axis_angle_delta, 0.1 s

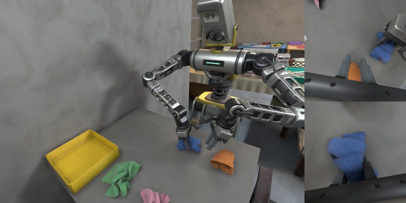R 368 9 18, -6 25 -97, 95 30 2, 31. L 424 142 136, 21 -31 -93, -83 -56 0, 24. Base. Camera 943 330 637, -63 -63 -45, -68 73 -8

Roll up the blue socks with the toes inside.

right position: 0.1 0.0 0.0; rotation: -0.37 0.71 -0.59 0.1; gripper: 2.8
left position: 0.0 0.0 0.0
base: 0.0 0.0 0.0
